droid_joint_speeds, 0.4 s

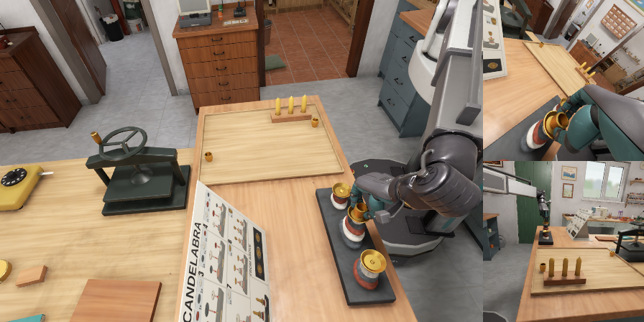R joints -67 88 251 -30 -110 125, 395 586 964, 1 0 -100, 47 -88 0, 20, tips 14 30 121, 24 66 123, 6 64 121, -8 28 64, -17 31 56. Torso joints 697. Base. Camera 580 977 1532, 17 -67 -72, -98 -15 -9

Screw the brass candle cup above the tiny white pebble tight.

[0.01, 0.00, 0.006, 0.03, -0.03, 0.09, 0.95, 0.000, 0.000, 0.000, 0.000, 0.000, 0.000, 0.000, 0.000, 0.000, 0.000, 0.000, 0.000, 0.000, 0.000, 0.000, 0.000, 0.000, 0.000, 0.000]
